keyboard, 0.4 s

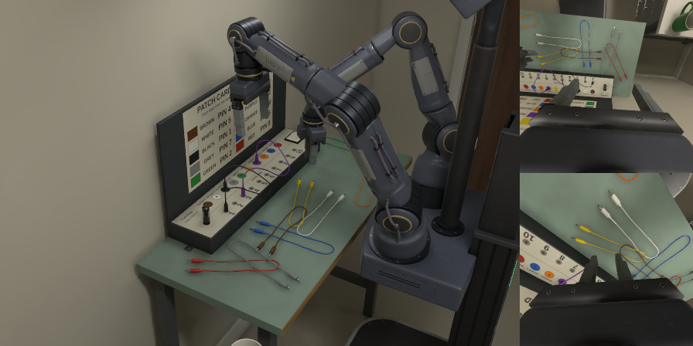R 159 951 1598, -2 100 0, 27 0 -96, 32. L -17 677 1307, 6 100 -3, -52 1 -85, 100. Base. Camera 1110, 0 53 85, 100 0 0

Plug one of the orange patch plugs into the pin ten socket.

R> d79 f26 w60 i7 q17 l14
